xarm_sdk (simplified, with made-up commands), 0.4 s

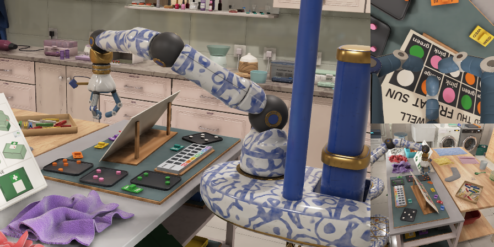R 620 -8 153, -2 1 -100, 11 -99 -1, 21, tips 0 -21 132, 15 9 131, -15 9 131. Base. Camera -312 1440 608, 39 -88 -26, -91 -41 4
arm.set_servo_cartesian([619.6, -8.0, 153.3, -179.5, 0.9, 6.2])
arm.set_gripper_position(128)
arm.move_thumb(0.0, -21.2, 131.8)
arm.move_index(14.7, 8.6, 131.3)
arm.move_middle(-15.3, 9.1, 131.2)
base.move(0.0, 0.0, 0.0)

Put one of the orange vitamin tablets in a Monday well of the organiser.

arm.set_servo_cartesian([654.0, 68.9, 93.4, -179.6, 0.6, 5.4])
arm.set_gripper_position(141)
arm.move_thumb(0.0, -20.1, 131.9)
arm.move_index(17.3, 10.3, 133.0)
arm.move_middle(-17.1, 9.9, 132.8)
base.move(-0.1, 0.0, 0.0)
